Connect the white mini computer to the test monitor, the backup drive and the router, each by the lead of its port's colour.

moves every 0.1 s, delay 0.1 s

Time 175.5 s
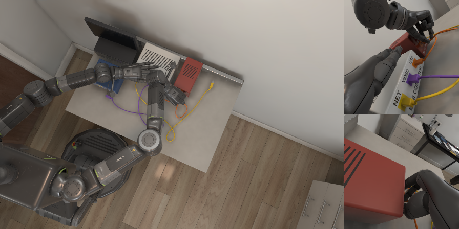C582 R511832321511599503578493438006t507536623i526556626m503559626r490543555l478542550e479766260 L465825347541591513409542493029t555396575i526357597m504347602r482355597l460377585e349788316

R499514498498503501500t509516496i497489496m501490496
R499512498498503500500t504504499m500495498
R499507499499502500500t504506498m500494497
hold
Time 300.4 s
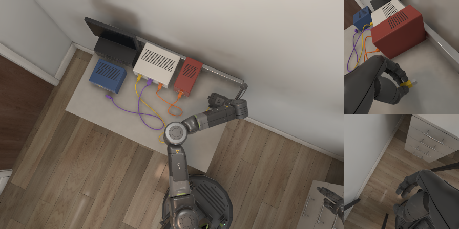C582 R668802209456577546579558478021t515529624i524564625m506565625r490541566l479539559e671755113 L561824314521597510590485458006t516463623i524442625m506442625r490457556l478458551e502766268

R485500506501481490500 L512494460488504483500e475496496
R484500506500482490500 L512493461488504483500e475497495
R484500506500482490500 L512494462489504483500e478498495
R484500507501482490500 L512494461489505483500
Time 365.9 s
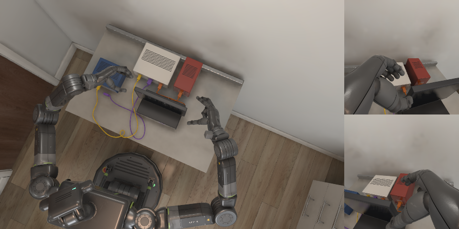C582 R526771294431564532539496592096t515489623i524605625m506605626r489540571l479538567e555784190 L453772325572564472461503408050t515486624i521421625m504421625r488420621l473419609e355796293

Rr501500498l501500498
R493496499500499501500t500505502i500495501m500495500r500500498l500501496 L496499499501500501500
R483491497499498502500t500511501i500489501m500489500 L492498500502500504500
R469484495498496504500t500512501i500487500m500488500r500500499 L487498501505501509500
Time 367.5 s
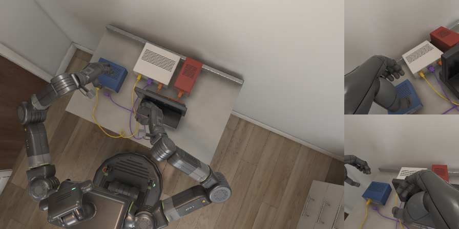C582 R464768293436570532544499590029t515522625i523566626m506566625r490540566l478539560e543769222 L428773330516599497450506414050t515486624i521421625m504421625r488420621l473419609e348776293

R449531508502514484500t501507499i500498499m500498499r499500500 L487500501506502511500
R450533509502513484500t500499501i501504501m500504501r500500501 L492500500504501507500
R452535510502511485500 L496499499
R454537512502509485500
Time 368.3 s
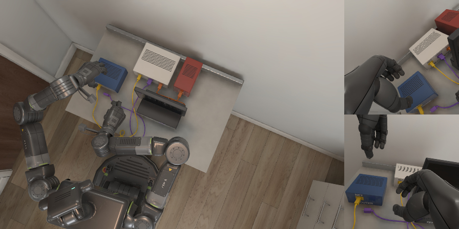C582 R429798303479585549561472575024t515528624i524566626m506566625r490540566l479539560e499759255 L423774331503600505448506415050t515486624i521421625m504421625r488420621l473419609e348774292

R475547521502493491500 L501499499
R480548522502489492500e481532512
R484548522502487493500e493547510
R487543520501488494500e498553507
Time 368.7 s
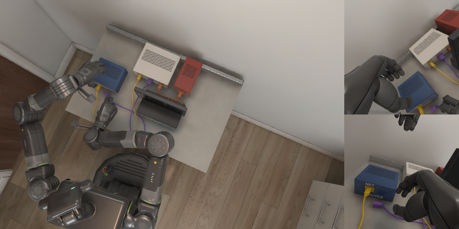C582 R418817312485586549549463579024t515528624i524566626m506566625r490540566l479539560e490771260 L423774331503600505448506415050t515486624i521421625m504421625r488420621l473419609e348774292

R490534516501490495500e500546503
R493522510501493497500e500532501
R497510504
hold
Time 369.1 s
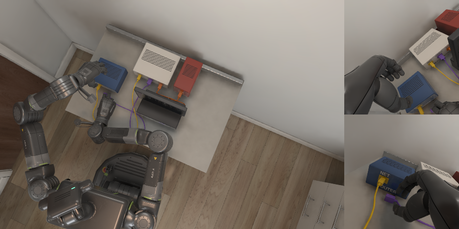C582 R414830318485586549537459584024t515528624i524566626m506566625r490540566l479539560e489784261 L423774331503600505448506415050t515486624i521421625m504421625r488420621l473419609e347774292

hold
hold
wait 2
R502499499 L502499498
R503499499 L503499498
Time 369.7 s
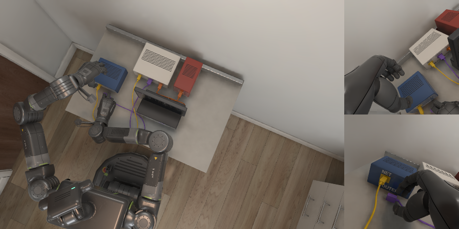C582 R415830318484586549537459584024t515528624i524566626m506566625r490540566l479539560e490784261 L423774331503600505448506415050t515486624i521421625m504421625r488420621l473419609e348774292

hold
hold
hold
R500502509501499501500
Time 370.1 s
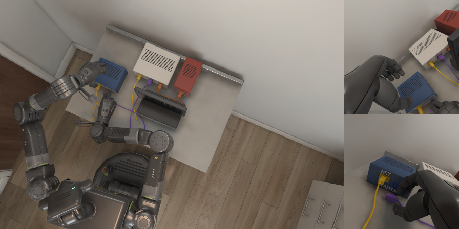C582 R415830318484586549537459584024t515528624i524566626m506566625r490540566l479539560e490784261 L423774331503600505448506415050t515486624i521421625m504421625r488420621l473419609e348774292

R500506518501498502500
R500510520e500516499
R499511515500498501500e500523498
R498513508e499525498
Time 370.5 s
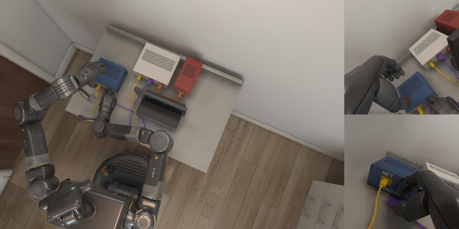C582 R414833325482586548535460584024t515528624i524566626m506565625r490540566l479539560e490789261 L423774331503600505448506415050t515486624i521421625m504421625r488420621l473419609e348774292

R499512504e498520498
R500509502
hold
hold
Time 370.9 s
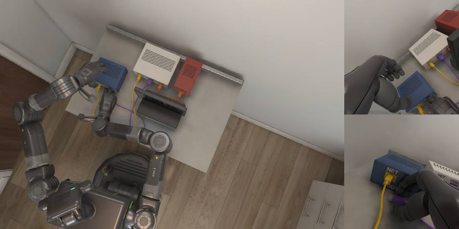C582 R414837326481585549535459584022t516529624i524566626m506566625r490540566l479539560e490794260 L423774330503600505448506415050t515486624i521421625m504421625r488420621l473419609e348774292

R501500499t499502500i500496499m500498500
R501499499t499504500i500494499m500496500
Ri500495500m500496500
Rt499503500i500496500m500496500
Rt500503500i500496500m500495500
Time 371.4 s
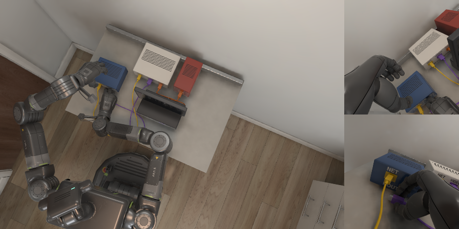C582 R414837326481586548535460585014t515533624i524561625m506562625r490540566l479539560e490794260 L423774331503600504448506415050t515486624i521421625m504421625r488420621l473419609e348774292

Rt500504500i500495500
Rt500499500i499500500m500495500
Rt501511496i498495498m500495497r500500499
Rt504533484i497485493m499486492r500500497l500500498
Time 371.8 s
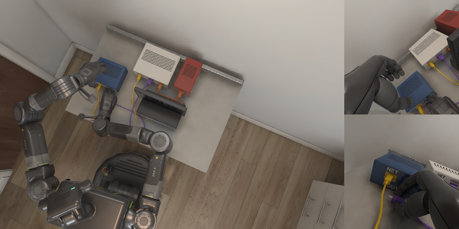C582 R414837326481585549535460584011t515533625i524558626m506558626r490540566l479539560e490794260 L423774330503600505448506415050t515486624i521421625m504421625r488420621l473419609e348774292

Rt508549468i496475487m498478486l500500497
Rt509551463i495473485m498475484r500500497
Ri495472485r500500497l501500497
Rt509549464r500500497
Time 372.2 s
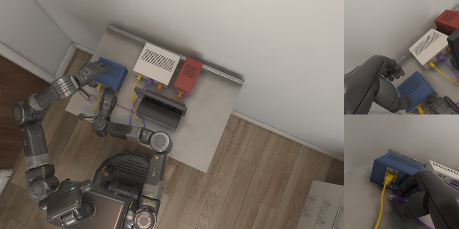C582 R414837326481585548535460585005t515537623i523558625m506557624r490540563l479539557e490794260 L423774331503600505448506415050t515486624i521421625m504421625r488420621l473419609e348774292

Rr500500497l501501498
Ri495471484r500500497l500500498
hold
Rr500501497l500501498
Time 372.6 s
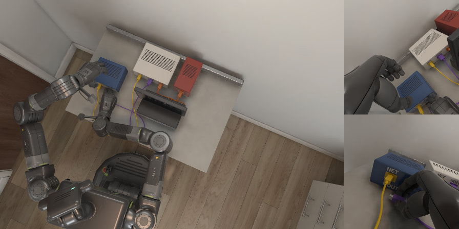C582 R414837326481585548535460585005t515537623i523558625m506557624r490540559l479539554e490794260 L423774331503600505448506415050t515486624i521421625m504421625r488420621l473419609e348774292

Lt504498501i500496500m500499501
Lt530482499i501481499m499487502r500495501l499499500
Rr499501499l500501499 Lt550460486i503460491m499462499r499480500l497492498
Lt546441468i505448478m500442487r497459493l493479493
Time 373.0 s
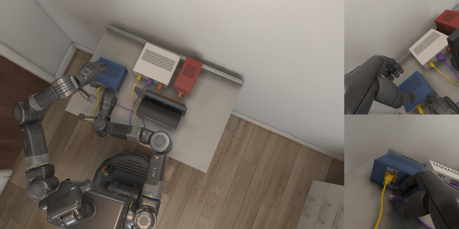C582 R414837326481585548535460585005t515537623i523558625m506557624r490541557l479541552e490794260 L423774331503600505448506415053t547469622i522399623m504403628r487412622l472416609e348774292

Lt516434456i505459475m501446477r496448480l491470486
Rt508549465r500502499 Lt487447462m501467479r496460478l491469479
Lt483471480i501492491
Li500497496m500495495r499492492
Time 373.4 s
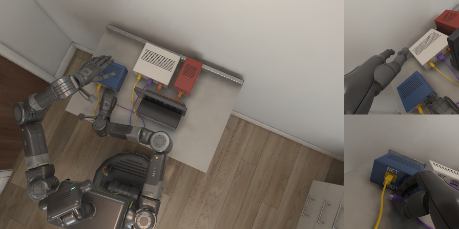C582 R414837326481585548535460585005t515537623i523558625m506557624r490543556l478541551e490794260 L423774331503600505448506415030t559398575i527358599m504348604r483358601l461379588e348774292

Li500498498l499498497
R501492499 Lt498499500
R502480498
R510473490499504502500e507475501 Lt501500500
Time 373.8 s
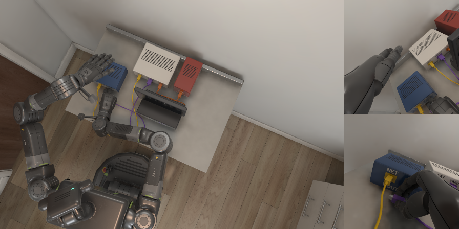C582 R414834326481585549535460584005t515537623i523558625m506557624r490543556l478541551e490792260 L423774331503600505448506415030t556396574i527356596m504347602r482355597l460377586e348774292

R523475476495509504500e516474499
R535481465492514506500
R541487458491516507500e529486492 Lt499500500
R543491457491517507500e527482491
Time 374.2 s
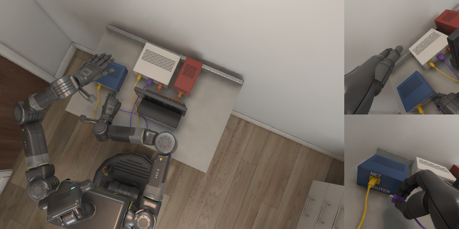C582 R425826315482588544551470581005t515537623i523558625m506557624r490543556l478541551e499784259 L423774331503600504448506415030t558397574i527356597m504346602r482355597l460377585e348774292

R541492457490517507500e526475490 Lt498499500
R539492459490517509500e526476488 L497501499500502500500
R535490463491517510500e524475487 L493502499501506498500
R531490467493517512500e524473485 L487505500502511496500t499500500
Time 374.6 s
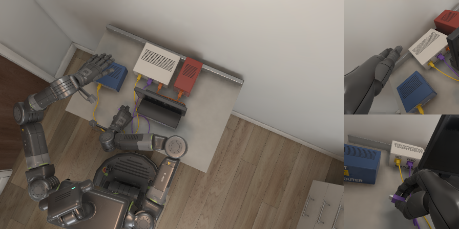C582 R440823299481591538570486570005t515537623i523558625m506557624r490543556l478541551e509775254 L422774331504600505445506417030t556396574i527356597m504346602r482355597l460377585e346775292

R526489470494516513500e522472484 L481508500502515494500
R521488474494516514500e521476484 L477510501502518493500
R517489477495515514500e519487486 L476512501502519493500
R515488480496515515500e517487485 L476511500502519493500
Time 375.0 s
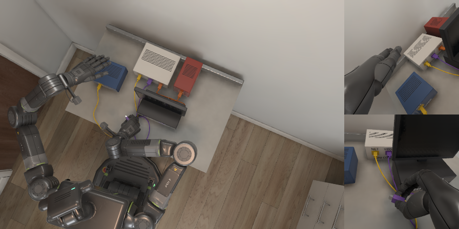C582 R448819289472589537584504554005t515537623i523558625m506557624r490543556l478541551e517766248 L414779331514599506429514431030t555396574i527356597m504346602r482355597l460377585e335784288

R513488481497515516500e518491485 L477511500502520493500
R510487483497514516500e519494485 L479512496502520494500
R508488484498514516500 L483516491501520496500
R507487485498514516500 L493520481499518499500
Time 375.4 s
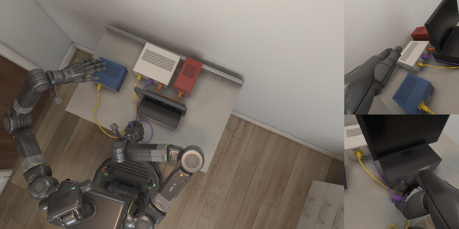C582 R452815283462584539590523538005t515537623i523557625m506557624r490543556l478541551e522764244 L407783331523597504416521451030t555396574i527356597m504346602r482355597l460377585e327790285

R507488486499513516500 L507524468497515505500
R507489488499513517500t508548466 L521524458497510510500
R507490489499513517500 L531521454496503514500
R508492489499512517500 L536518454496498515500
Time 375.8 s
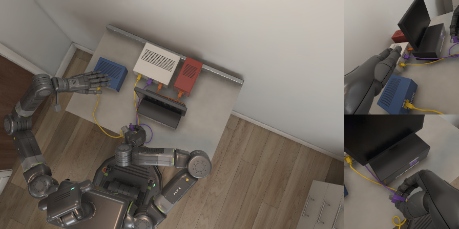C582 R454810278451573547587546519005t515537623i523557625m506557624r490543556l478541551e530766238 L411794316513599496407511466030t555396574i527356597m504346602r482355597l460377585e327794284

R509494489499512517500 L539516455496495515500
R511496490499511518500 L541515457497494515500
R513498491499511518500 L542515459498494514500
R516501492499510519500 L544516461498494511500
